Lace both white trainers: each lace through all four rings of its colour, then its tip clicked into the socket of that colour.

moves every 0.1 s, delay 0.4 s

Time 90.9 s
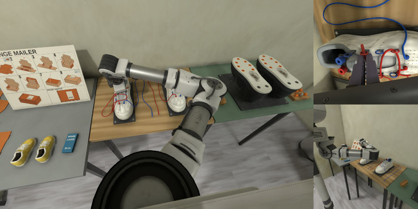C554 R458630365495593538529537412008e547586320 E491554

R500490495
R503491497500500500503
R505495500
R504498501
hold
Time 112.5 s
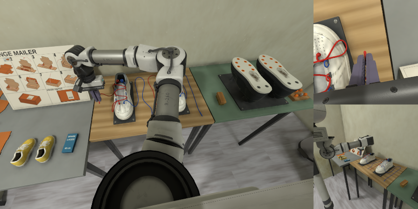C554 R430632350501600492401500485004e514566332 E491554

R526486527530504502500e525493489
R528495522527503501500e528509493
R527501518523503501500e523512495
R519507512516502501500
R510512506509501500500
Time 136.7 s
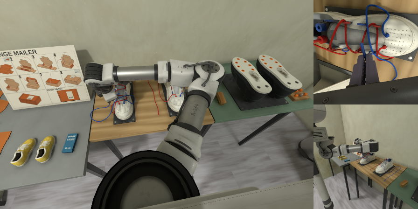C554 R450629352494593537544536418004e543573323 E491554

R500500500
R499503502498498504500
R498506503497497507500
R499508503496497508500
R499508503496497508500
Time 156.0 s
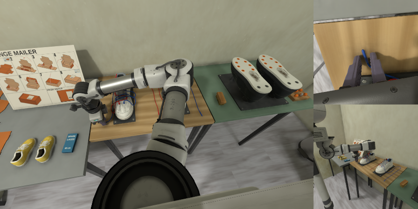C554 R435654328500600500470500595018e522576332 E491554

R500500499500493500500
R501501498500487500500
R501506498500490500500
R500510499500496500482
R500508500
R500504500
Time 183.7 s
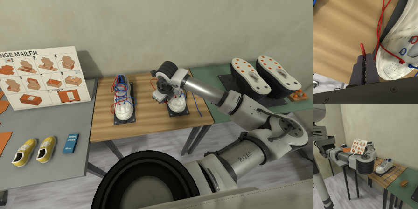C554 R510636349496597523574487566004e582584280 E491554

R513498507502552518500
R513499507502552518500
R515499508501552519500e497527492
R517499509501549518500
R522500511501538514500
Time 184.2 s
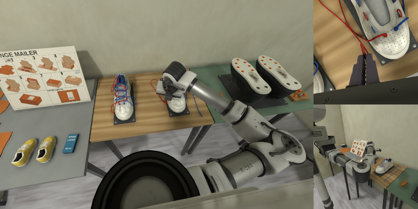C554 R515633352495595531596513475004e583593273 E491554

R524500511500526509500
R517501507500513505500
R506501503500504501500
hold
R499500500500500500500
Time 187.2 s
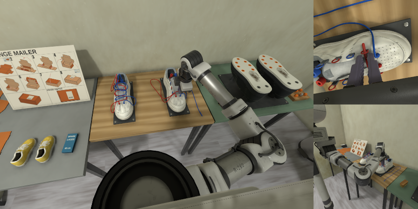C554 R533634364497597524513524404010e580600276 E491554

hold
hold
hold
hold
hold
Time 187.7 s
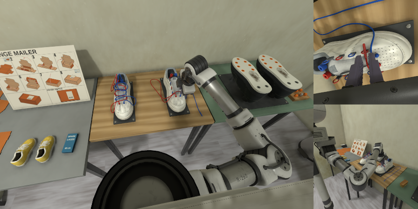C554 R535631363495593537512537408013e582604268 E491554

hold
hold
hold
hold
hold
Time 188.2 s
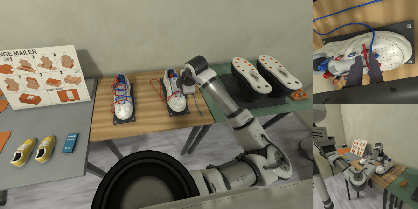C554 R535631363495593537512537408013e582604268 E491554

R510501501499497509500
R519502502498495517500
R516508504498495519500
R506514506498495515500
R499514506499497508500
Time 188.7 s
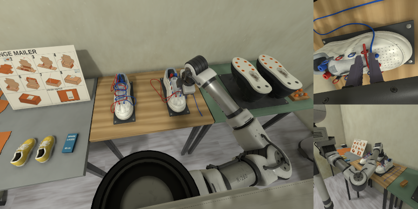C554 R535631363495593537512537408013e582604268 E491554

R497510504
hold
R499503500500500500487
hold
hold
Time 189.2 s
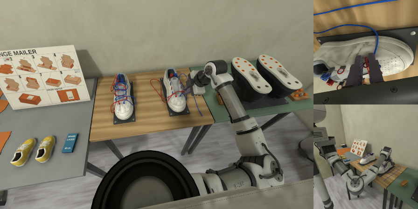C554 R540636366468589533510537408013e580612264 E491554

hold
hold
hold
hold
hold
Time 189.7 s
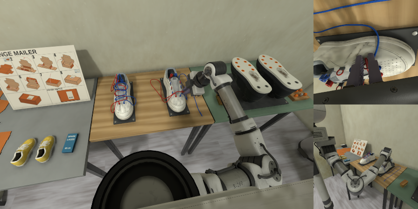C554 R539636366468589533510537408005e580612264 E491554

R509500503500502489500
R522497503499504479500
R533498494494508480500
R537501481490511487500
R532508465487510493500
R523514454487507497500
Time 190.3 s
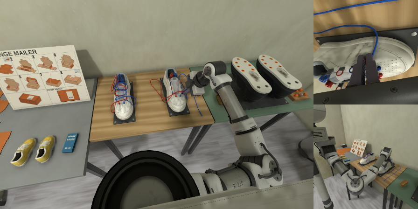C554 R541636366473590533511537408004e580610265 E491554

R513517448488503499500e504506468
R507517447489501499500e505498466
R504518446489500498500e507487464
R504518451490500498500
R503519479493500499500
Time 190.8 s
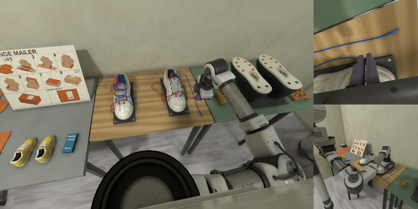C554 R557639353497598518504518402004e585602259 E491554

R502518509
R501517520
R501515515500500500514
R501509507
R500503503
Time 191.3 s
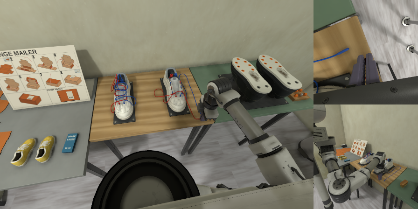C553 R559649330500600501503501400004e586600244 E491554

hold
hold
hold
R499499500
R495495500
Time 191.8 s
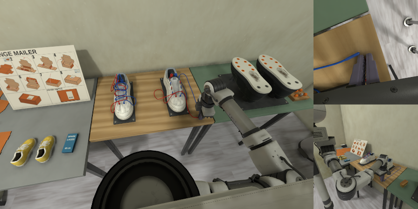C554 R560655336500600500503500400004e586602250 E491554

R491491500
R484493502
R479498504
R485500503
hold
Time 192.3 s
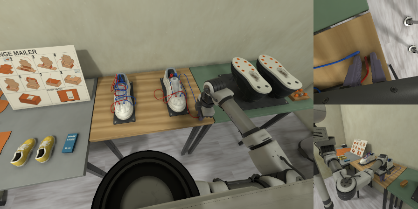C554 R559654336500600500503500400018e586602250 E491554

R500500500
hold
hold
hold
hold
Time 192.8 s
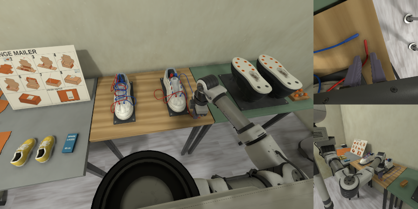C554 R552652337500600500503500400018e585602254 E491554

R501506499500505500500
R502512498500509500482
R502510498500507500500
R501503499500503500500
hold
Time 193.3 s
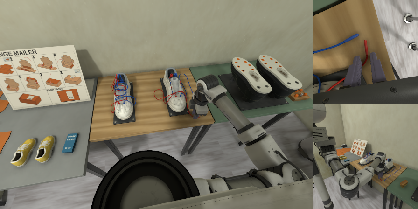C554 R552653337500600500503500400018e585602254 E491554

R500501500
hold
hold
hold
R504483501
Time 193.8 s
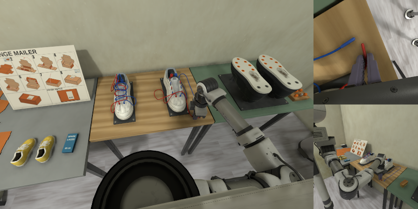C554 R552656337500600500494500400005e585604253 E491554

R510463502e508473500
R518446503502497500500e510458498
R525440504504495501500e509458492
R530437505505493501500e506460491
R533436506505491501500e505454489
R534435506506491500500
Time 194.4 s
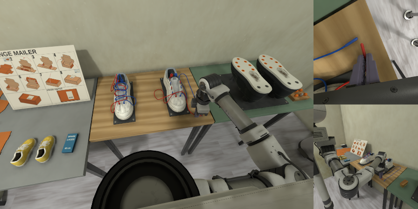C554 R554648337500600500494500400004e586599253 E491554

R534435505506491500500
R534435505506491500500e498459492
R534436505506491500500e496457495
R534436505506492500500
R534438505506492500500e492464502
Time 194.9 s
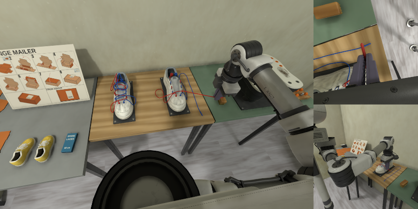C554 R570614340499600509507509401004e589574249 E491554

R534436506506491499500e490461506
R534435505506491498500
R533438505506492499500
R530443505506493499500
R522458504505495498500
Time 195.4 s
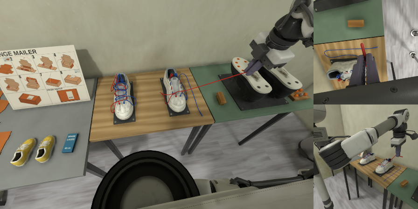C554 R589581342496598519523520405004e587555247 E491554

R514474502503497498500
R510484501502498499500
R506490502501497500500e498499509
R499502503501493498500e502503503
R491517505501488496500
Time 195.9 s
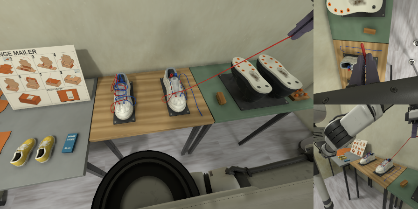C554 R605550345495596529537529412004e581541256 E491554

R480534508502478493500
R472548511503468490500
R466557514503462488500
R464560515503460487500
R463561515503459486500
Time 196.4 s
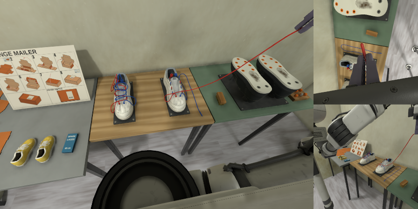C554 R606549346495595531548529417004e581541258 E491554

R463561514504458486500
R463561514504459486500
R463561515503459486500
R463561515503459486500
R463560514504459486500
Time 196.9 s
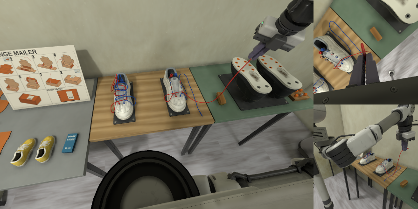C554 R588578353495594533594516469004e588560253 E491554

R462558514504459485500
R460554513504458484500
R456539511503458484500
R452522508503459484500
R453509505502464486500
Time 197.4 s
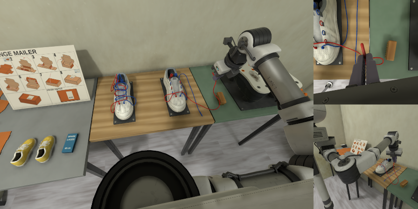C554 R568610361494593536590490543004e589579255 E491554

R456504503502471489500
R462500503501479492500e495497520
R470499502501486495500
R483499501500493498500
R494500500
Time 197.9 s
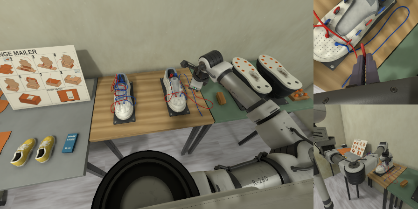C554 R544628366494593537531467589004e587584264 E491554

hold
hold
R500505502500501497500
R500509503500502494500
R499510503500503492500
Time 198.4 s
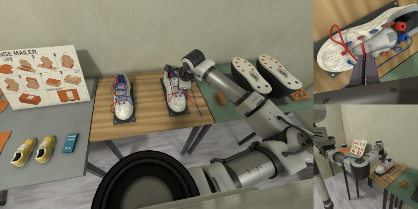C554 R531628367493593537507464593004e585583271 E491554

R499508503500504492500
R499504503500502494500
R497502502500499497500
R493501501500496501500
R490500501500494503500
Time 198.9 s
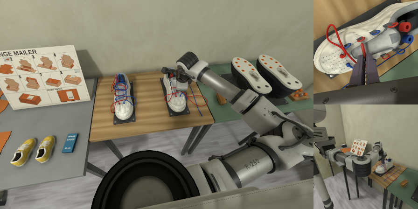C554 R531632368502593537507463593004e584581274 E491554

R489500502500493505500
R489501502500493506500
R492501501500495506500
R496500500500497504510
R498500500500499503506
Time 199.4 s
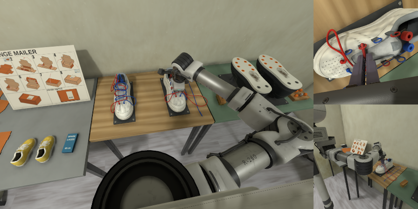C554 R528632369502593537502463593004e583581277 E491554

hold
R500500500
hold
hold
R500499499
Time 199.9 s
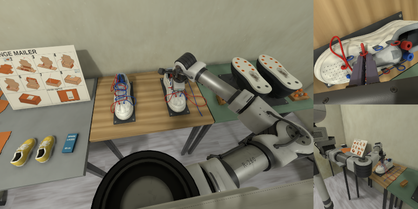C554 R525633370492593537499463593005e583584276 E491554

R501494497
R501489496500500500503
R498490496
R495495498
hold
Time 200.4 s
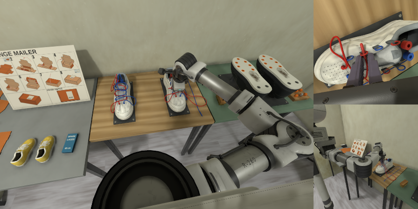C554 R525632369492593537499463593010e583584276 E491554

R499500500
hold
hold
hold
hold
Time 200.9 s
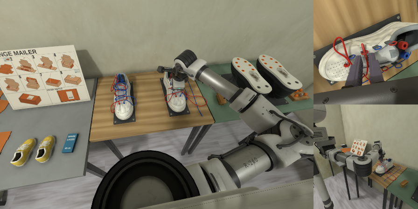C554 R524629368492593537499463593013e584582276 E491554

R489500499501498489500
R480501498502498479500
R481507501503500478500
R491513505502503484500
R499513506501503492500
R502509504
R502504502
R501502501500500500487
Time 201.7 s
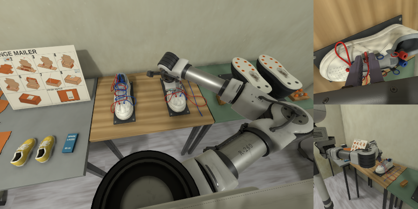C554 R518631368512591539489463592013e579574286 E491554

hold
R500500500
hold
hold
hold
